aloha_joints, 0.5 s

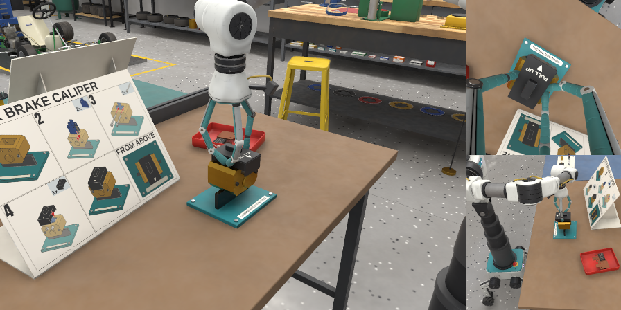R joints 104 27 -117 96 -83 71 160, 503 -57 121, 2 -5 -100, 9 99 -5, 37, tips 0 -57 200, 5 7 195, -5 8 195. Torso joints 386. Base. Camera 74 613 527, 48 -76 -44, -84 -54 2
[1.819, 0.475, -2.036, 1.669, -1.444, 1.237, 2.788, 0.21, 0.000, -0.057, 0.200, 0.005, 0.007, 0.195, -0.005, 0.008, 0.195, 0.386, 0.000, 0.000, 0.000]

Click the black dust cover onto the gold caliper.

[1.847, 0.513, -2.006, 1.688, -1.404, 1.255, 2.762, 0.25, 0.000, -0.061, 0.200, 0.009, 0.010, 0.196, -0.009, 0.010, 0.196, 0.386, 0.000, 0.000, 0.000]
